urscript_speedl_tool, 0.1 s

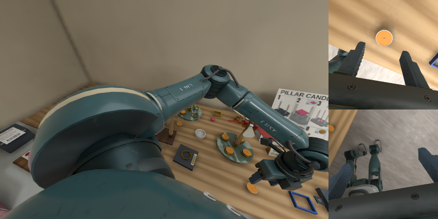R 480 61 -161, 0 100 0, 49 0 -87, 110. L 360 463 135, -1 100 1, 100 1 -9, 58. Base. Head 61 41. Camera 1357, 0 65 76, 100 0 0

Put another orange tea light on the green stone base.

speedl(in_tool([0.000, 0.000, 0.000, 0.00, 0.00, 0.00]), a=5) # right
rq_move(0) # right
speedl(in_tool([0.001, 0.000, 0.093, 0.00, 0.00, 0.00]), a=5) # left
rq_move(120) # left
set_base([0.000, 0.000, 0.00])
set_head([0.00, 0.00])
